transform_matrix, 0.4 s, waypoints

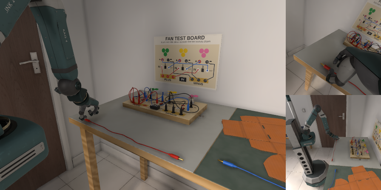R 496 64 21, 9 29 -95, 96 -29 0, 10, tips 17 29 107, 18 65 107, 6 43 74. Base. Camera -124 -415 364, 90 30 -31, 31 -95 -3
matrix: 0.280 0.956 0.086 0.496 0.912 -0.293 0.285 0.064 0.298 -0.002 -0.955 0.021; gripper: 0.010; thumb: 0.017 0.029 0.107; index: 0.018 0.065 0.107; middle: 0.006 0.043 0.074
base: 0.000 0.000 0.000

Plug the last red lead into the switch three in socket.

matrix: 0.269 0.960 0.082 0.499 0.915 -0.281 0.288 0.072 0.299 -0.002 -0.954 0.002; gripper: 0.005; thumb: 0.018 0.033 0.105; index: 0.018 0.061 0.107
